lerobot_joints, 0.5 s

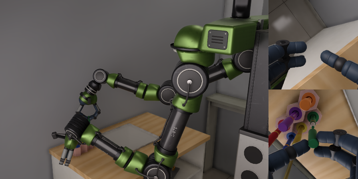R joints -29 54 51 20 -70 149, 704 163 160, 0 0 -100, -51 -86 0, 5, tips 0 -12 130, 12 13 131, -12 8 130. L joints 30 9 111 39 -87 109, 561 415 93, 32 17 -93, 70 -70 11, 19, tips 0 19 130, 12 -18 131, -12 -17 131. Torso joints 597. Base. Camera -430 1055 781, 64 -70 -31, -73 -68 1
{"right_j1.pos": -28.9, "right_j2.pos": 54.2, "right_j3.pos": 51.2, "right_j4.pos": 20.1, "right_j5.pos": -70.4, "right_j6.pos": 148.7, "right_grip.pos": 4, "right_thumb_x.pos": 0.0, "right_thumb_y.pos": -12.4, "right_thumb_z.pos": 129.5, "right_index_x.pos": 11.5, "right_index_y.pos": 12.8, "right_index_z.pos": 131.0, "right_middle_x.pos": -11.5, "right_middle_y.pos": 7.5, "right_middle_z.pos": 129.9, "left_j1.pos": 29.8, "left_j2.pos": 9.2, "left_j3.pos": 111.1, "left_j4.pos": 38.7, "left_j5.pos": -86.6, "left_j6.pos": 108.7, "left_grip.pos": 15, "left_thumb_x.pos": 0.0, "left_thumb_y.pos": 19.1, "left_thumb_z.pos": 129.8, "left_index_x.pos": 11.5, "left_index_y.pos": -17.5, "left_index_z.pos": 130.9, "left_middle_x.pos": -11.5, "left_middle_y.pos": -17.5, "left_middle_z.pos": 130.5, "t1.pos": 597.3, "forward.pos": 0.0, "left.pos": 0.0, "turn_left.pos": 0.0}

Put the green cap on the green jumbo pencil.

{"right_j1.pos": -28.8, "right_j2.pos": 53.9, "right_j3.pos": 50.5, "right_j4.pos": 20.2, "right_j5.pos": -69.4, "right_j6.pos": 148.3, "right_grip.pos": 2, "right_thumb_x.pos": 0.0, "right_thumb_y.pos": -10.5, "right_thumb_z.pos": 128.8, "right_index_x.pos": 11.5, "right_index_y.pos": 9.8, "right_index_z.pos": 129.3, "right_middle_x.pos": -11.5, "right_middle_y.pos": 7.6, "right_middle_z.pos": 129.9, "left_j1.pos": 29.8, "left_j2.pos": 9.3, "left_j3.pos": 111.1, "left_j4.pos": 38.7, "left_j5.pos": -86.6, "left_j6.pos": 108.7, "left_grip.pos": 15, "left_thumb_x.pos": 0.0, "left_thumb_y.pos": 19.3, "left_thumb_z.pos": 130.5, "left_index_x.pos": 11.5, "left_index_y.pos": -17.3, "left_index_z.pos": 130.7, "left_middle_x.pos": -11.5, "left_middle_y.pos": -17.8, "left_middle_z.pos": 130.4, "t1.pos": 597.3, "forward.pos": 0.0, "left.pos": 0.2, "turn_left.pos": 0.0}
